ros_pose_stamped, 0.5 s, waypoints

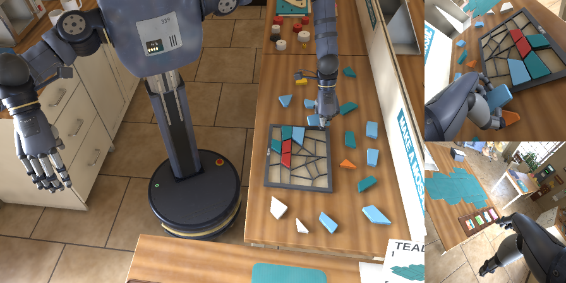R 482 -337 405, 0 0 -100, 100 0 0, 96, tips 15 -12 123, 21 106 124, 4 106 125, -13 107 122, -28 104 102. L 347 476 38, -18 4 -98, -93 31 19, 26, tips 17 -19 107, 16 -75 108, 6 -45 62, -10 -43 56, -22 -42 51. Base. Camera 1034 -128 978, -62 16 -76, 36 93 -9
right_pose: {position: {x: 0.4816, y: -0.3367, z: 0.4052}, orientation: {x: 0.707, y: 0.707, z: 0.000, w: 0.000}}
right_gripper: {position: 0.0960}
right_thumb: {thumb_x: 0.0150, thumb_y: -0.0120, thumb_z: 0.1231}
right_index: {index_x: 0.0211, index_y: 0.1056, index_z: 0.1242}
right_middle: {middle_x: 0.0040, middle_y: 0.1063, middle_z: 0.1253}
right_ring: {ring_x: -0.0125, ring_y: 0.1067, ring_z: 0.1216}
right_little: {little_x: -0.0282, little_y: 0.1044, little_z: 0.1022}
left_pose: {position: {x: 0.3469, y: 0.4760, z: 0.0380}, orientation: {x: 0.583, y: -0.807, z: -0.071, w: 0.062}}
left_gripper: {position: 0.0263}
left_thumb: {thumb_x: 0.0166, thumb_y: -0.0187, thumb_z: 0.1068}
left_index: {index_x: 0.0164, index_y: -0.0749, index_z: 0.1080}
left_middle: {middle_x: 0.0063, middle_y: -0.0451, middle_z: 0.0625}
left_ring: {ring_x: -0.0099, ring_y: -0.0426, ring_z: 0.0560}
left_little: {little_x: -0.0220, little_y: -0.0423, little_z: 0.0508}
base: {forward: 0.0000, left: 0.0000, turn_left: 0.000}

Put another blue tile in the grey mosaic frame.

right_pose: {position: {x: 0.4813, y: -0.3365, z: 0.4053}, orientation: {x: 0.707, y: 0.707, z: 0.000, w: 0.000}}
left_pose: {position: {x: 0.3817, y: 0.4499, z: 0.0259}, orientation: {x: 0.439, y: -0.898, z: -0.011, w: 0.026}}
left_gripper: {position: 0.0112}
left_thumb: {thumb_x: 0.0162, thumb_y: -0.0255, thumb_z: 0.1055}
left_index: {index_x: 0.0173, index_y: -0.0681, index_z: 0.1062}
left_middle: {middle_x: 0.0063, middle_y: -0.0443, middle_z: 0.0630}
left_ring: {ring_x: -0.0100, ring_y: -0.0428, ring_z: 0.0559}
left_little: {little_x: -0.0217, little_y: -0.0423, little_z: 0.0507}
base: {forward: 0.0002, left: 0.0000, turn_left: 0.000}
